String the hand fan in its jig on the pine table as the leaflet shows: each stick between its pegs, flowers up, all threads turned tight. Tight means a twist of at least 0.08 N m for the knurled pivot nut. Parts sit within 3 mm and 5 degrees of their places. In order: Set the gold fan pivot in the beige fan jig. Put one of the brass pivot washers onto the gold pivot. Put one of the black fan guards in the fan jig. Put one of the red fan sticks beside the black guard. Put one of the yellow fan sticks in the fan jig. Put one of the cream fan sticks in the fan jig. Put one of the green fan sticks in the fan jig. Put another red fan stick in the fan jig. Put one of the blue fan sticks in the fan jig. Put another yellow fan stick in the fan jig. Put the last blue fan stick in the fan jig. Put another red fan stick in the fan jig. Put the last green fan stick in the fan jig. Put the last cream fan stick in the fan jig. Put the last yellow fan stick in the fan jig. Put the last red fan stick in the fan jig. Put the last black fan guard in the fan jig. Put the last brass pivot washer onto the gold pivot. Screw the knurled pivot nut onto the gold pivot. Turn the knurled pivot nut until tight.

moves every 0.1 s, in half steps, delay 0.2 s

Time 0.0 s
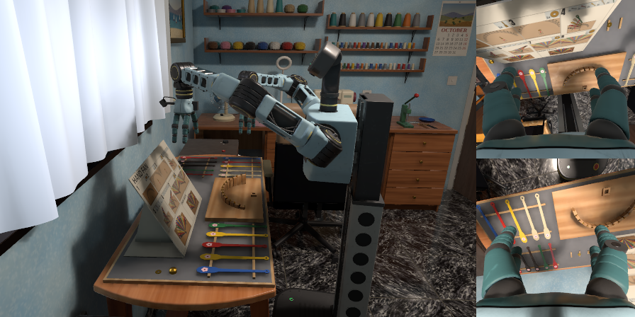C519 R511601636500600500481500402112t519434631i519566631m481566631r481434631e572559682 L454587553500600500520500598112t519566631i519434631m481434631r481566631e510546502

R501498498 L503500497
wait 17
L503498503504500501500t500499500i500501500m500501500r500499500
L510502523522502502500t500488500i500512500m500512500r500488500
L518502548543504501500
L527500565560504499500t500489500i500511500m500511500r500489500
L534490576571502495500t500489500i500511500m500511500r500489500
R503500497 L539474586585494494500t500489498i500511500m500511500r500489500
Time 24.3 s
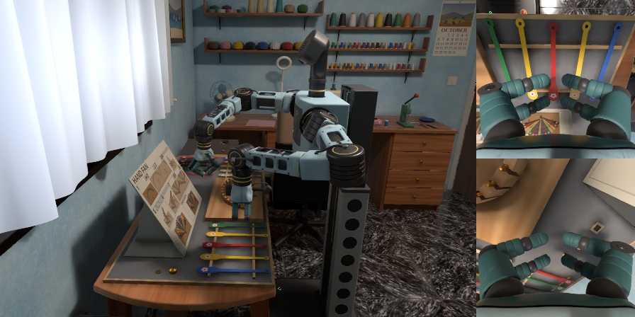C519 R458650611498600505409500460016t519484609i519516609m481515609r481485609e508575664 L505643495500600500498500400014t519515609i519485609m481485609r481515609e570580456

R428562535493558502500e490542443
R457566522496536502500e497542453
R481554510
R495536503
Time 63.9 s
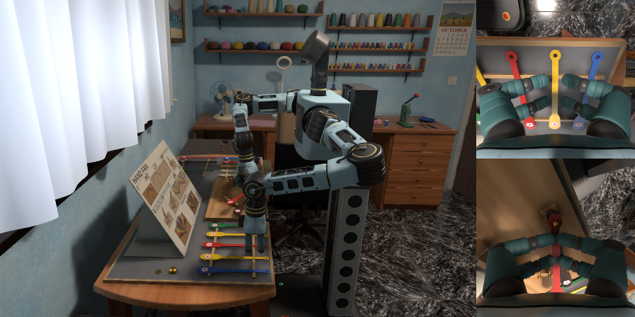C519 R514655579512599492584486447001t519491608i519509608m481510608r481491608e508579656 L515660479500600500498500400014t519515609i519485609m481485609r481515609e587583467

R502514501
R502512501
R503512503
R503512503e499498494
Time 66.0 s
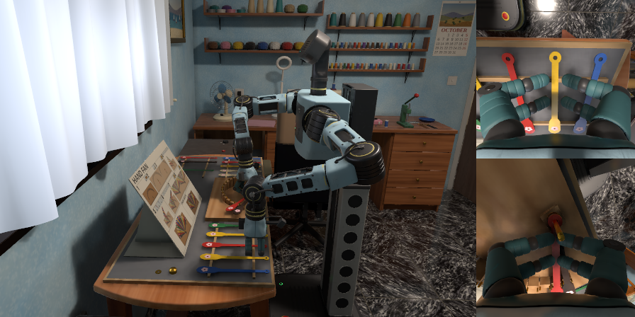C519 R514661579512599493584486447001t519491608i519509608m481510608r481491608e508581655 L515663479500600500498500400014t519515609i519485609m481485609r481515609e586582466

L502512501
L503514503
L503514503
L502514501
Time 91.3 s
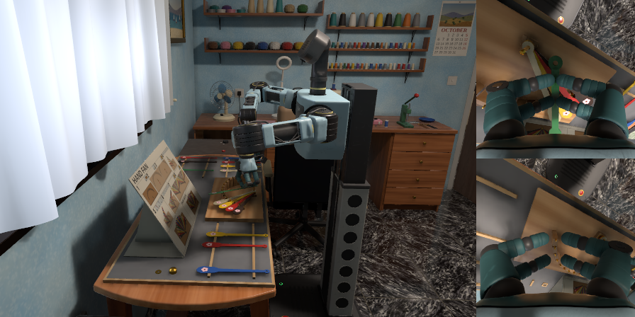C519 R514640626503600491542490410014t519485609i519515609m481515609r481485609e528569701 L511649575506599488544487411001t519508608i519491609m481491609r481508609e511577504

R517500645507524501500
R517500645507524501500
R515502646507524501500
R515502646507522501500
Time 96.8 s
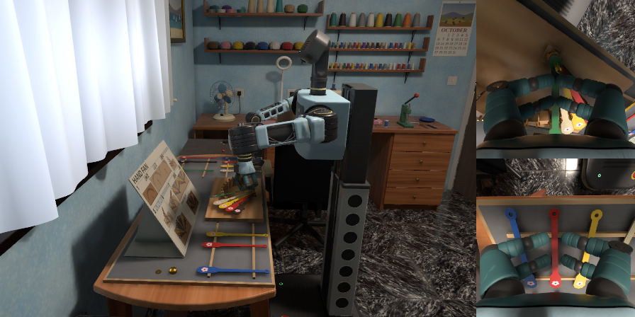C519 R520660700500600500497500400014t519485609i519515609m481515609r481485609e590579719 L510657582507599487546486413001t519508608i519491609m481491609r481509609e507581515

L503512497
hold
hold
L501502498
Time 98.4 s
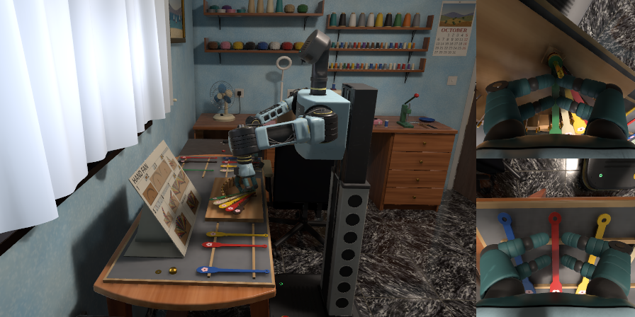C519 R521667700500600500497500400014t519485609i519515609m481515609r481485609e587579719 L510659582507599487546486413001t519508609i519491608m481491609r481509609e507583515

R501508498
R501502498499502502500 Lr500495496
hold
hold
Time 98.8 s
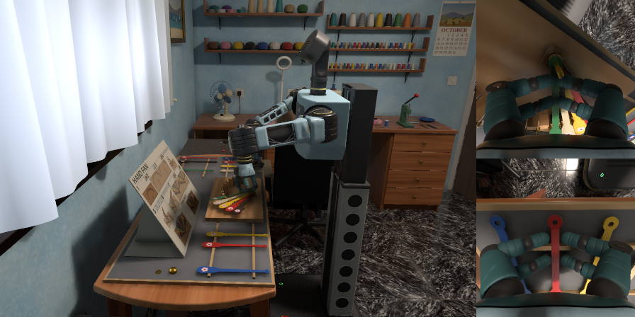C519 R521669700500600500497500400014t519485609i519515609m481515609r481485609e586579719 L510659582507599487546486413001t519508609i519491608m481491609r481509609e507583515

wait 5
Rt500505500i500495500m500496500r500505500 Lt500498498i500504497m500503498
Rm500495500 Lt500499499i500501499m500501499r500498498
R501496498t500505500i500495500r500505500 Lt500501500i500499500m500499500r500501500
Rm500500501r500499500 Lt500503500i500497500m500497500r500503500
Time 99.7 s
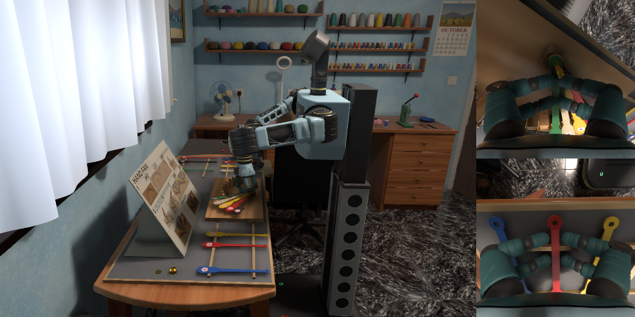C519 R521669700500600499497499400010t519487609i519513609m481514609r481487609e586579719 L510659582507599487546486413001t519508608i519491608m481491609r481509609e507583515

Rt500501499i500498498m500498498r500502498 Lt500506500i500495500m500495500r500506500
Rt500502498i500496497m500496497r500504497 Li500495500m500494500
Rt500501498
Rt500502499i500496498r500504498 Lt500502501i500498501
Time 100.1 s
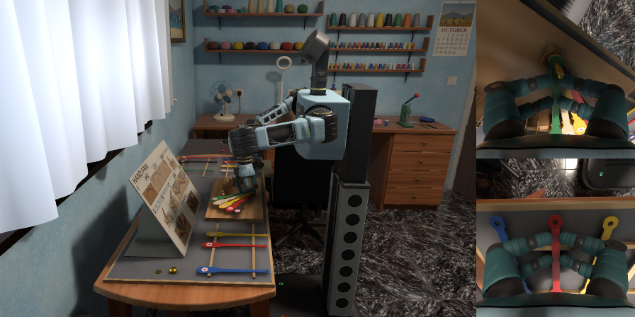C519 R521669700500600499497499400005t519490609i519511609m481512609r481488609e587579719 L510659582507599487546486413008t519512608i519488608m481488609r481512609e507583516

Ri500498499 Lm500499501
Ri500498499m500498499r500503499
Rt500502499i500497498m500497498
Ri500496498m500496498r500504498
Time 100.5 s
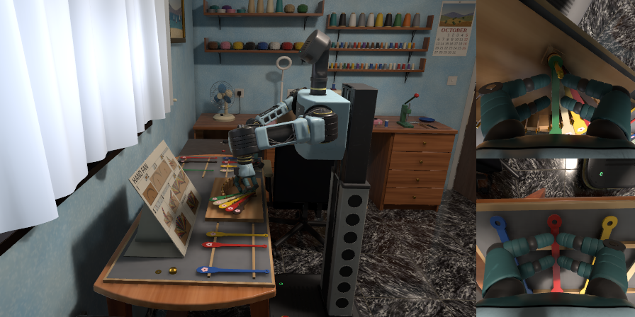C519 R521668700500600499497499400001t519491608i519508608m481510607r481491607e587579719 L510659582507599487546486413014t519515609i519485609m481485609r481515609e507583516

hold
Ri500496497r500505497
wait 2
R503480497 L502478494
R500458490 L503456487
R499434463500496500500 L504442454502502501500
R496424432500494500500 L504444419502504501500
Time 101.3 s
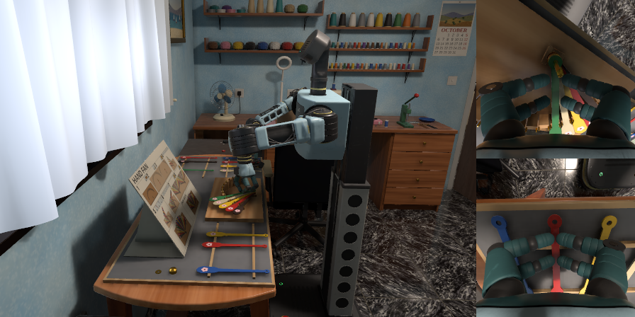C519 R521667700500600499497499400001t519491608i519508608m481509608r481491608e587579719 L510658582507599487546486412014t519515609i519485609m481485609r481515609e507582515

R492434396497490500500r500504497 L505464383502510501500
R489452370496488499500 L506484363503514500500e568472372
R489472357494488498500i500496498 L506500353503518500500
R489482352494486498500 L507508349504520501500
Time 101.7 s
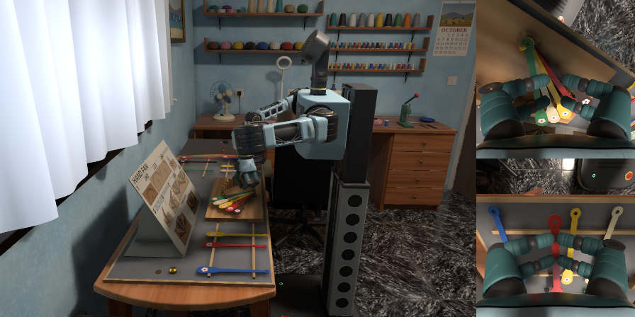C519 R520657690499600499500499400001t519491608i519508608m481509608r481491608e588578719 L511650570505599489544487411014t519515609i519485609m481485609r481515609e511578504

R489486352493486499500 L508510350504520501500
R490486350493486499500 L508512347503520503500
R491486349493486499500 L510512348503520503500
R490486348493486499500e345484457 L508512347502520501500
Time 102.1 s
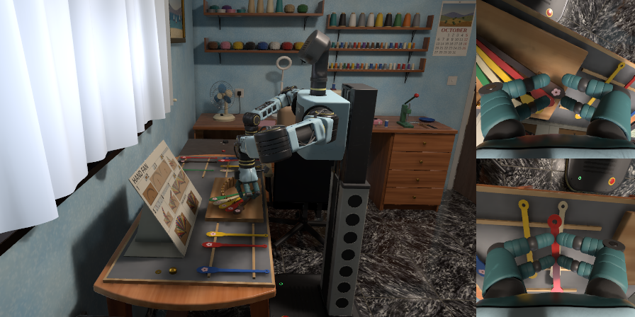C519 R517654667501600497507497400001t519491608i519508608m481509608r481491608e572577720 L511651546504600491534491407014t519515609i519485609m481485609r481515609e527575483

R490486348493486499500e345486441 L508512347503520500500
R488486349493486499500e349486426 L508512347503522500500
R490486350493486499500e357492413 L508514347504522501500
R490486350493486499500e369496401 L508512347503522503500
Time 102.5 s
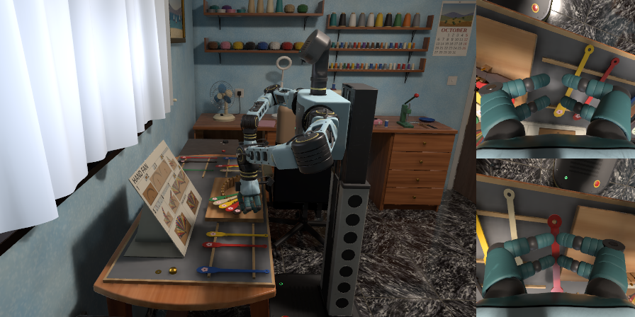C519 R515651643501600494514494401001t519491608i519508608m481509608r481491608e549575715 L512653523502600494524493403014t519515609i519485609m481485609r481515609e551576468

R490486350493486499500e380500390 L508514347503520503500
R488486349492486501500e395502382 L508512347502520501500
R488486349492486501500e409504377 L508512347503520500500
R488486349490486500500e423504373 L507512349503520500500
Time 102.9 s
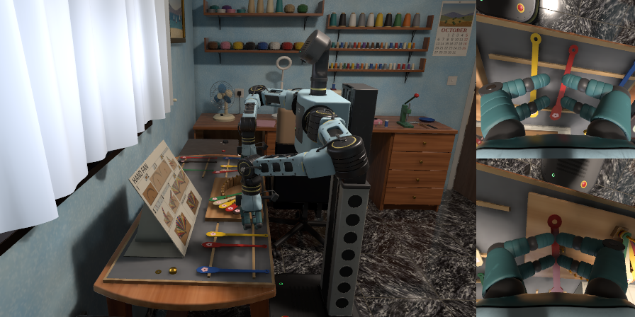C519 R513649617503600492523491403001t519491608i519508608m481509608r481491608e523574695 L513655496500600497511497401014t519515609i519485609m481485609r481515609e578578465

R490490353491488498500 L507514351504520501500
R490494363493488499500 L508514363502518501500
R494502390 L508518388502512501500
R496510419 L506520420
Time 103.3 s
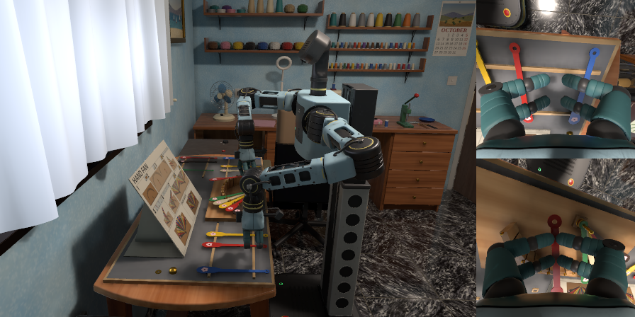C519 R511648594504599489529488405001t519491608i519508608m481509608r481491608e511575675 L513657473500600500500500400014t519515609i519485609m481485609r481515609e586578466

R498512455m500496497 L504516454
R499508479 L503508477497502500500
R501504493497500500500
hold
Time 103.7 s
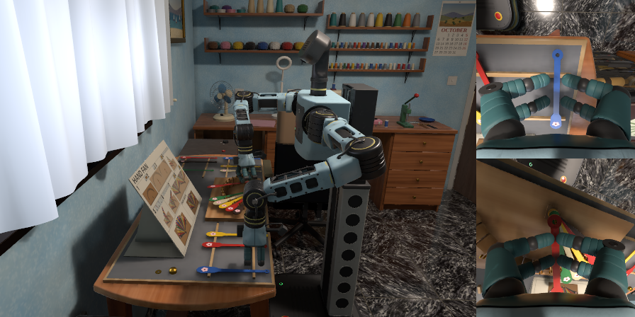C519 R510649584505599488531487406001t519491608i519508608m481509608r481491608e509577666 L514660463500600501498501400014t519515609i519485609m481485609r481515609e586578466

L502500501
L502500501
hold
hold
R501500506 L502498504
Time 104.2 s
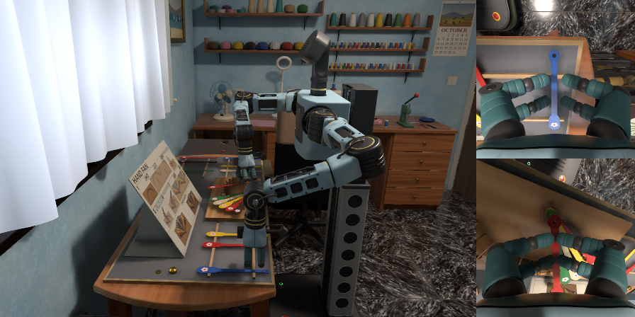C519 R510649583505599487531486406001t519491608i519508608m481509608r481491608e509578665 L514660463500600500497500400014t519515609i519485609m481485609r481515609e585578466

R502500507
L502498504
L502498504
hold
hold
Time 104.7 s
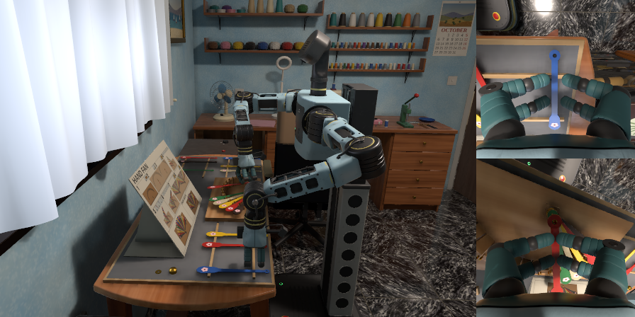C519 R510649584505599487531486406001t519491608i519508608m481509608r481491608e509578666 L514660463500600500497500400014t519515609i519485609m481485609r481515609e585578466

hold
Rt500502500
hold
hold
Rt500501499
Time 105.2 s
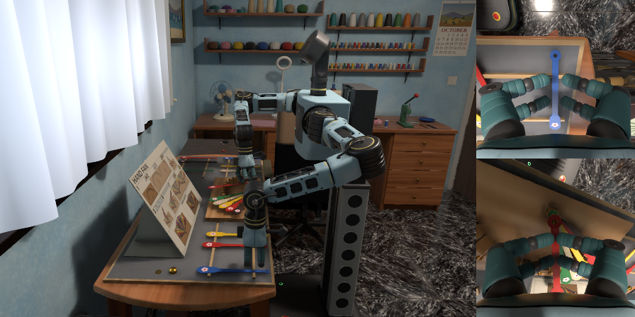C519 R510649584505599487531486406001t519491608i519508608m481509608r481491608e509578666 L514660463500600500497500400014t519515609i519485609m481485609r481515609e585578466

Ri500496497
R500498500
R498500499500502500500
R497502497500504500500
R498506499
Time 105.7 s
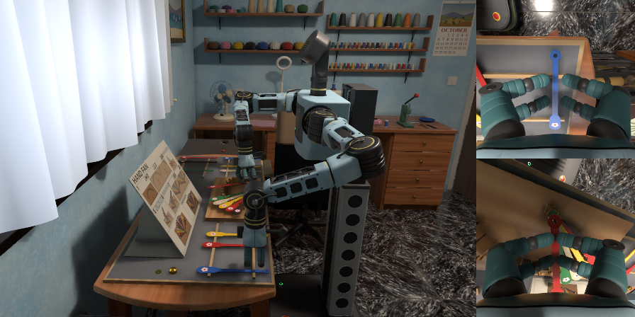C519 R510649584505599487531486406001t519491608i519508608m481509608r481491608e509578666 L514660463500600500497500400014t519515609i519485609m481485609r481515609e585578466

R499508502
R500508503
R502508504499500502500
R502508504
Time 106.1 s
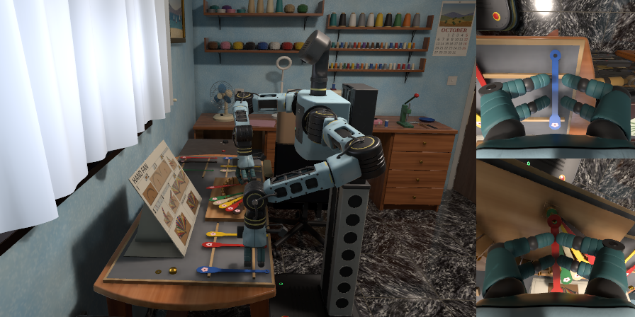C519 R509650583505599487530486405001t519491608i519508608m481509608r481491608e509578665 L514660463500600500497500400014t519515609i519485609m481485609r481515609e585578466

R502510504
R502510501
R502510501
R503510500
